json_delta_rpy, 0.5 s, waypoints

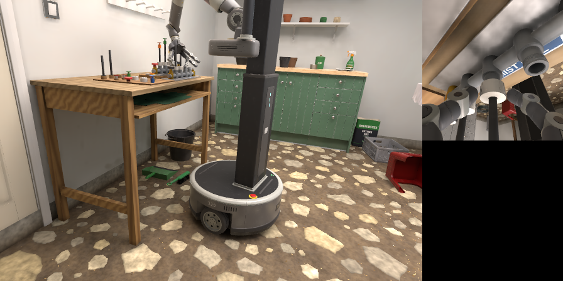R 504 -48 929, -43 25 -87, -57 -82 5, 42, tips 0 -34 176, 30 124 157, 0 31 178, -30 125 157. Base. Camera -606 1357 999, 49 -81 -32, -85 -52 5

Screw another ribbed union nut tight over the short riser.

{"arm": {"position": {"x": -0.3, "y": -0.6, "z": 0.0}, "rotation": {"roll": -0.1, "pitch": 0.0, "yaw": -1.0}, "grip": 0.23, "thumb": {"thumb_x": 0.0, "thumb_y": 1.2, "thumb_z": 0.0}, "index": {"index_x": 0.0, "index_y": -0.3, "index_z": 0.3}, "middle": {"middle_x": 0.0, "middle_y": -3.3, "middle_z": 0.1}, "ring": {"ring_x": 0.0, "ring_y": -0.1, "ring_z": 0.1}}, "base": {"forward": 0.2, "left": 0.0, "turn_left": 0.0}}
